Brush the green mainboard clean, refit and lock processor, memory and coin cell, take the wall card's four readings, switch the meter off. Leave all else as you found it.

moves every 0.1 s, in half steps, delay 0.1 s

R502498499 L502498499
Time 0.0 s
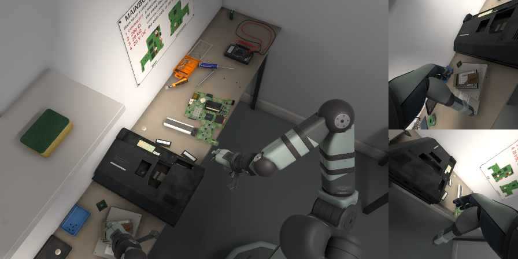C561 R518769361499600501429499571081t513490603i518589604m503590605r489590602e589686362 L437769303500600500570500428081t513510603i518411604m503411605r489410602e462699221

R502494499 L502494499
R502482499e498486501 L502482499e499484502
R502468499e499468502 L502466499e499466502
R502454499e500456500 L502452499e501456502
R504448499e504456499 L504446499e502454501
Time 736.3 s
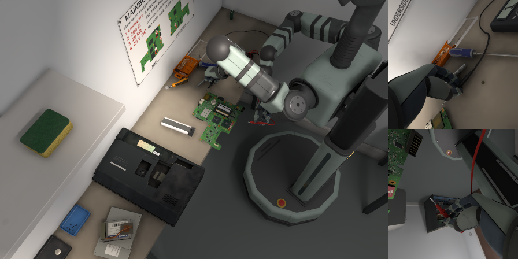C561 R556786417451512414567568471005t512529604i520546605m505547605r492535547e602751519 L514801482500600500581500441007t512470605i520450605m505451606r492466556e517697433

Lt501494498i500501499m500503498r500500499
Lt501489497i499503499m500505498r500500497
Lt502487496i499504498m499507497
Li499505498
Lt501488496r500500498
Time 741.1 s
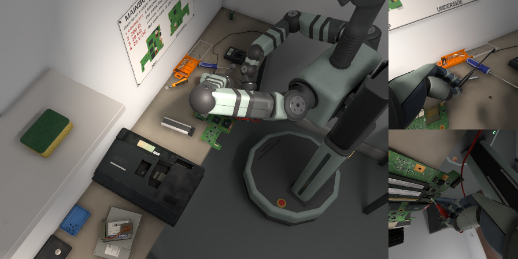C561 R543793427451512414567569471005t512529604i520546605m505547605r492535547e599749517 L512794478522585548591500458005t512469604i520451605m505452606r492464547e503709394

hold
R501500498
R501500496
hold
hold
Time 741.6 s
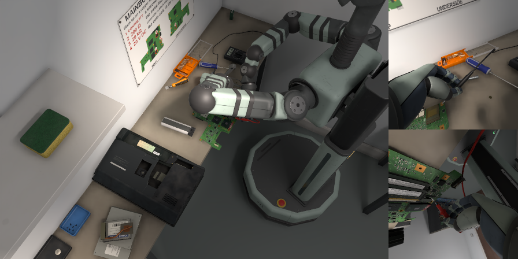C561 R542793427451512414567569471005t512529604i520546605m505547605r492535547e599749517 L512794478522585548591500458005t512469604i520451605m505452606r492464547e503709394

hold
R505496503497496505500
R508494506492494510500
R508498508486490518500
R510504508483486521500
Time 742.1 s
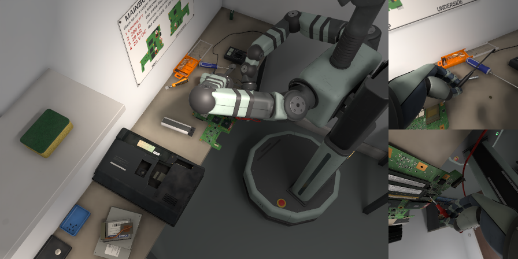C561 R543793427453506412564571471005t512529604i520546605m505547605r492535547e600750518 L512794478522585548591500458005t512469604i520451605m505452606r492464547e503709394

R508502506488490516500
hold
hold
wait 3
R504502499
R506506498
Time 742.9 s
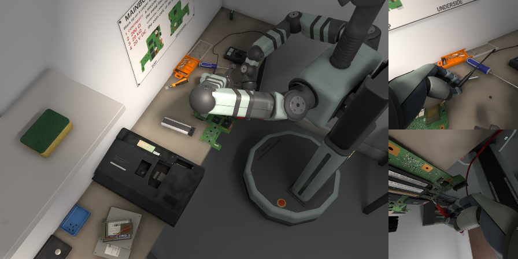C561 R544793428458496409560574469005t512529604i520546605m505547605r492535547e602752519 L512794478522585548591500458005t512469604i520451605m505452606r492464547e503709394

R504506501
R502504501
hold
R502502499
hold
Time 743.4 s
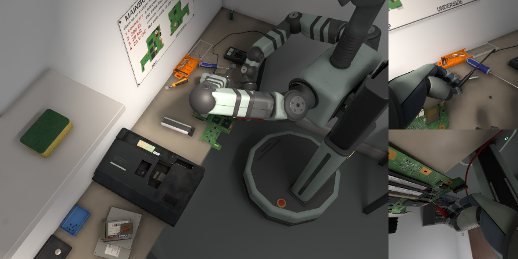C561 R544794428458496409560574469005t512529604i520546605m505547605r492535547e602753519 L512794478522585548591500458005t512469604i520451605m505452606r492464547e503709394

Ri499495499m500493497r500501500
hold
hold
R502494499
R502490499
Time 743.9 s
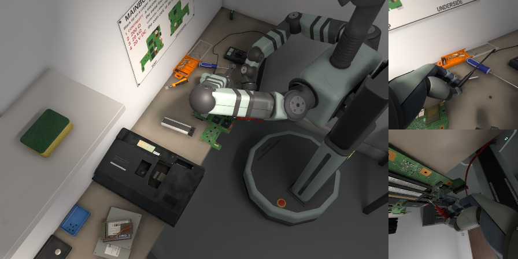C561 R544794428458496409560574469005t512529604i520545606m506547606r492536547e602753519 L512794478522585548591500458005t512469604i520451605m505452606r492464547e503709394

R505490503
R507494502
R507498502
hold
hold
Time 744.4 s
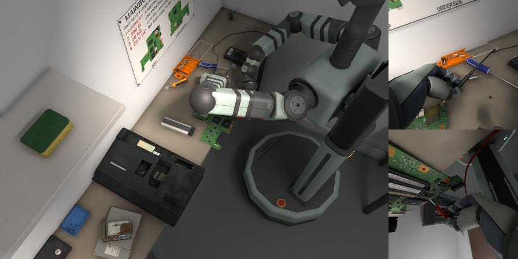C561 R545793429458496409560574469005t512529604i520546606m506546605r492536547e602752520 L512794478522585548591500458005t512469604i520451605m505452606r492464547e503709394

hold
R502500499
R502504499t503512496
R502506499
R502506499
R502504499
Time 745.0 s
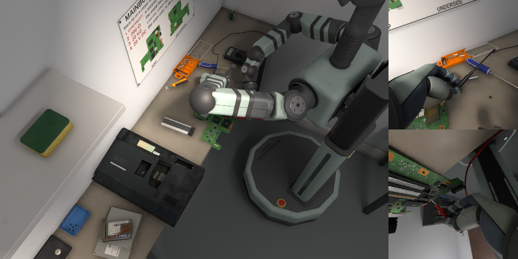C561 R545794429458496409560574469005t513529604i520546606m506546605r492536547e602752519 L512794478522585548591500458005t512469604i520451605m505452606r492464547e503709394

hold
hold
Lt502489496i499506498m500507496
hold
hold
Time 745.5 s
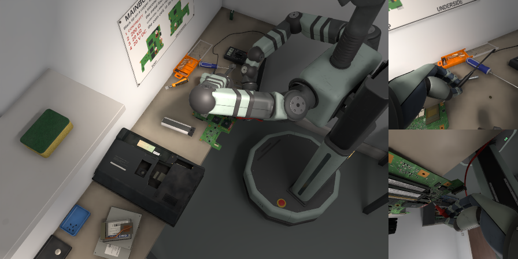C561 R545795429458496409560574469005t512529604i520546606m506546606r492536547e602753519 L512794478522585548591500458005t512469604i520451605m505452605r492464547e503709394

hold
hold
Lt501488496m500506498
hold
hold
hold
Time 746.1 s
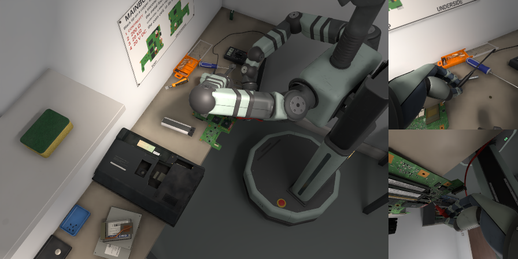C561 R545795429458496409560574469005t512529604i520546606m506546606r492536547e602753519 L512794478522585548591500458005t513469604i520452605m506452605r492464547e503709394

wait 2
R508490498501500502500
R515482494502504506500 L502496501
R528488482503512518500 L505486503497502503500
R541500475504522530500i498494497 L505480505491504505500
R548504471504528536500e557556520 L508486508480508511500
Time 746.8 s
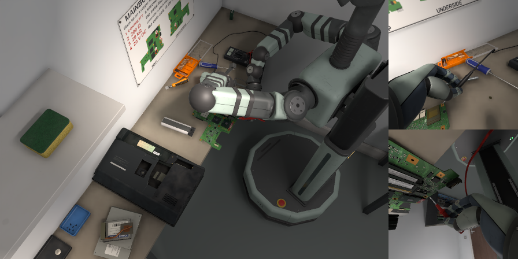C561 R548793426453494412551580468005t513529604i520546606m506546605r492536547e605754522 L512792478522586547590500457005t513469604i520452605m506452606r492464547e503708395

R546506471502528539500 L509500512468514519500
R534514479503524541500t501512496 L510508514463516522500
R521524486503522543500 L510510514461516523500
R510532489501518543500 L510510514463514522500
R504536491500516546500 L512510513464514522500
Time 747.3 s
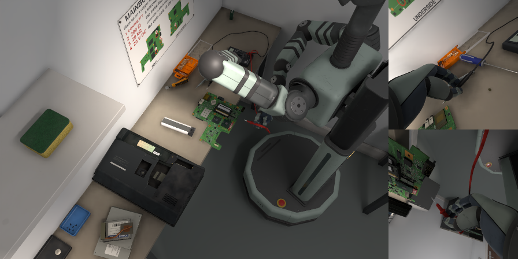C561 R556796421440476424511592463005t513529604i520546605m506546605r492536547e619769524 L514794481509598517584501446005t513469604i520452605m506452606r492464547e510696416

R500536494500516548500 L510518508473510515500e528504567
R500536494502516547500 L507524504486506508500e511518543
R500536492502516545500 L502528499495502503500
R498536492502514547500 L499522498
R493536498502512547500 L501514498
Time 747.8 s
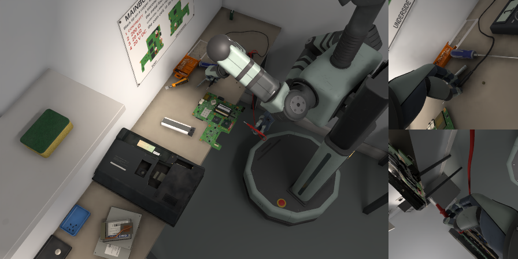C561 R556805419445453431468588465005t513529604i520546605m506546605r492536547e632785515 L515800482500600500581500441005t513469604i520452605m506452606r492464547e517696432

R486532504504510545500 L502504499
R476530513505506542500
R471528516506502538500
R468524519507502533500
R471520516506502529500
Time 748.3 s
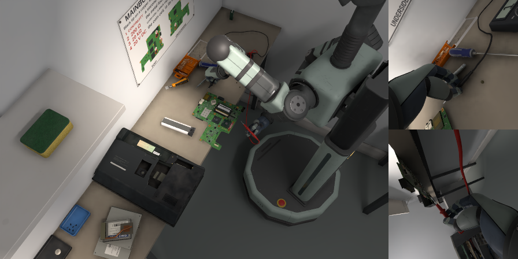C561 R551813422462438431436571471005t513529604i520546605m506546605r492536547e632793505 L515801482500600500581500441005t513469604i520452605m506452605r492464547e517697433

R482512511505500517500
R495504503
R500498500501500502500
hold
R502500499
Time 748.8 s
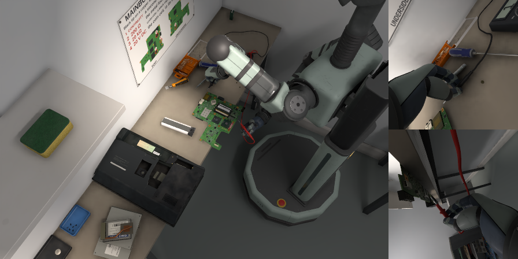C561 R548815424469436430428564473005t513529604i520546605m506546605r492536547e629794501 L515801482500600500581500441005t513469604i520452605m506452605r492464547e517697433

Lt501491497i499503499m499505498
Lt500497499i500501499m500502499
Lt500501500i500499500m500499500
hold
Lt500501500i500499500m500499500
Lt500501500i500499500m500499500
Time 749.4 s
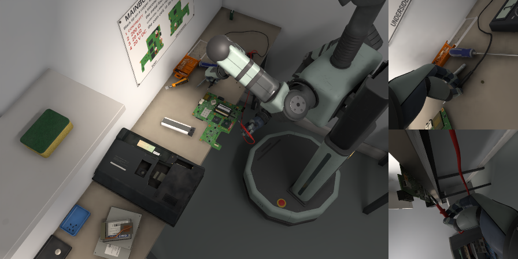C561 R548816424469436430428564474005t513529604i520546605m506546605r492536547e629794501 L515801482500600500581500441008t513471605i520450605m506451606r492464547e517697433

Lt500503500i500497500m500496500
Lt500507500i500494500m500492500r500501502
Lt500508500m499492500r500502505
Lt500507500m499496500r500502506
Lt500505500m499500500
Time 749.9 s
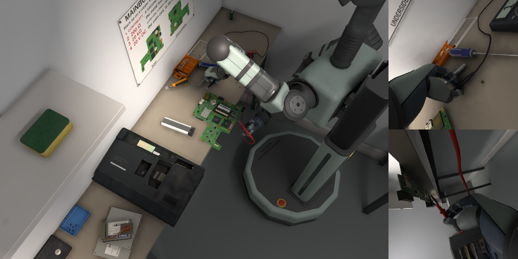C561 R548816424469436430428564474005t513529604i520546605m506546605r492536547e629794501 L515801482500600500581500441019t513476604i520445605m506444605r492465549e517697433

Lm500501500r500500504
Lm500501500
Lt500496499m500501499
Lt501490499i499502500m500503499r500500499
L502494499t501489498i499503500m500504499r500500498
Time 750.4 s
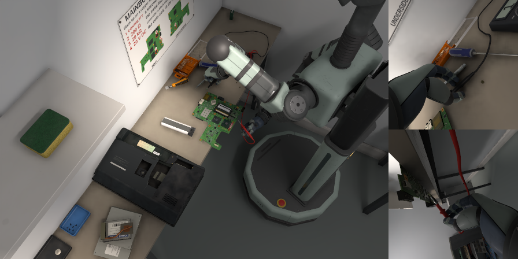C561 R548816424469436430428564474005t513529604i520546605m506546605r492536547e629794501 L515801482500600500581500441023t512480604i520444605m505444605r492466555e517697433

L502470499t500494499i500502500m500501500
L505442503500502500500t500504500i500498500m500497500r500500501
L514426515500516500500t499509502i501495501m500494501r500500502
L529430530500532500500
L550456555500556500500t500505501
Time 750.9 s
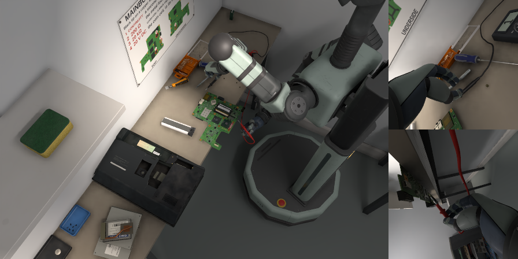C561 R548816424469436430428564474005t513529604i520546605m506546605r492536547e629794501 L516791483500600500578500437018t513475604i520444605m505444605r492466554e519690428

L566482576500576500500i500499500
L575494586500588500500e483528505
L577496585500590500500
L576496583502588499500
L574496582502586499500
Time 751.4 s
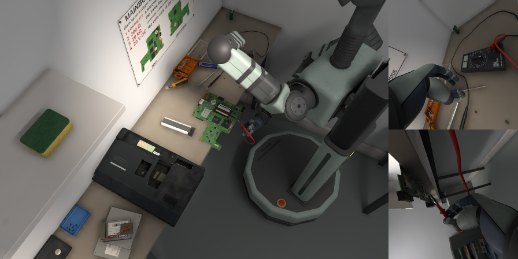C561 R548816424469436430428564474005t513529604i520546605m506546605r492536547e629794501 L532785501500600499522499403026t513479604i520441606m505441605r492466555e517692427

L565496572502574499500
L550496555500558500500
L529498530500532500500
hold
L501498498502502499500
